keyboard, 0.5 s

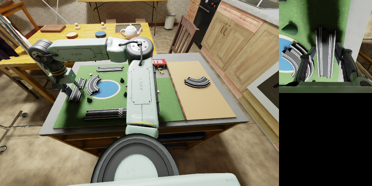R -360 463 368, 0 100 0, -100 0 -7, 59. Base. Head -4 52. Camera 1329, 0 79 61, 100 0 0

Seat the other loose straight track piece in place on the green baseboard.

> d1 r14 w2 z5
